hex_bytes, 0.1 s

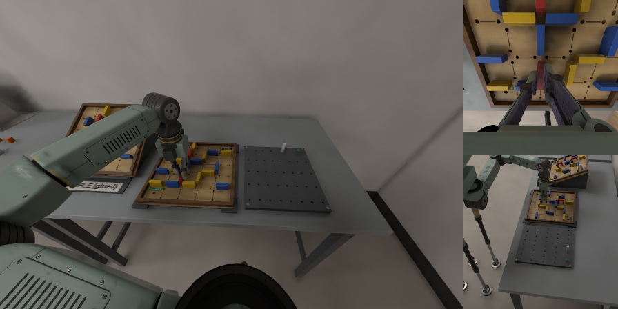R -181 433 390, 0 100 0, 100 0 -5, 13. Base. Camera 494, 0 67 74, 100 0 0

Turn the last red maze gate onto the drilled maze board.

800800800800800800D09800800800
